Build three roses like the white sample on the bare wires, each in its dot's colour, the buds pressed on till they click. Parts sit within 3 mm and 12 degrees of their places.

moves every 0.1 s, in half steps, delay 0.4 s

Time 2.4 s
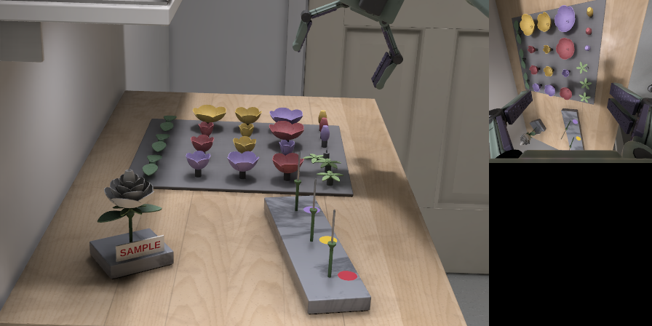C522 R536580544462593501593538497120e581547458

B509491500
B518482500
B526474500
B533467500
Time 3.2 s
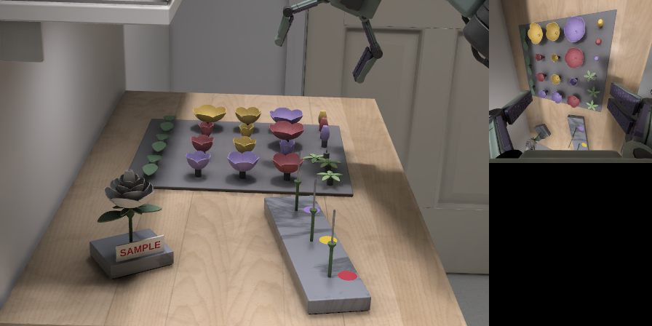C522 R526580554463593501593537497120e571547469

B524476500
B517483500
B508492500
hold
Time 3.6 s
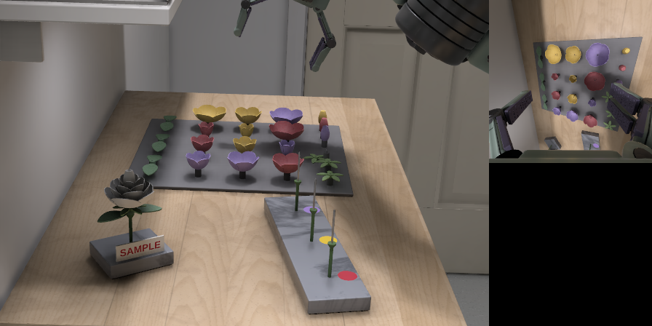C522 R511580570463593501593537497120e556547484

hold
hold
hold
hold
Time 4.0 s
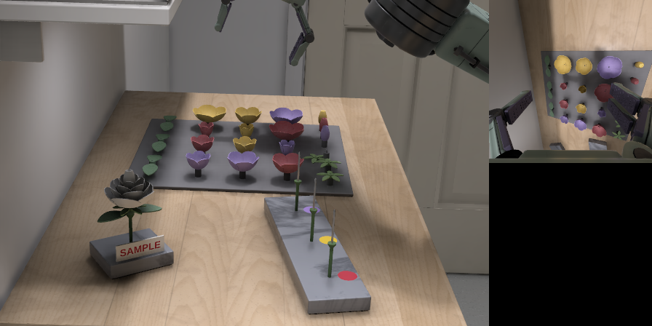C522 R506580574463593501593537497120e552547489

hold
R478506499500500504460
R454514498500500508460
R430532499501500512460
R416548500501500516460
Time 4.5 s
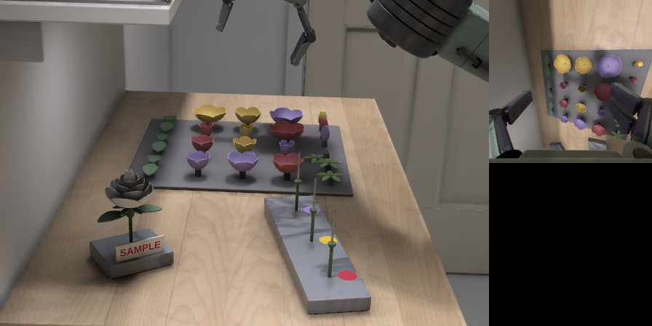C522 R507580574463593501593537497120e552547489

R410562498501500518460
R418566498501500516460
R432564499501500512460
R444558501500500510460
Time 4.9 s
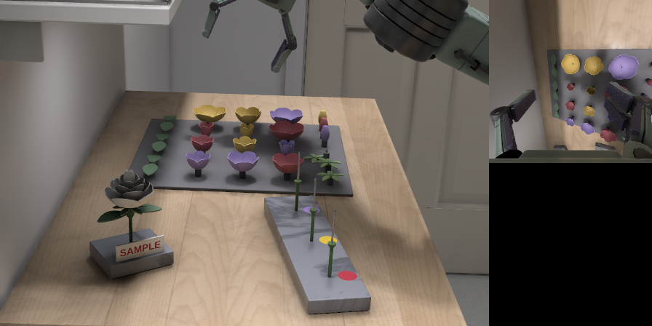C522 R496585574457590501590543497104e550550490

R456550500500500506464
R468542500
R484522501
hold
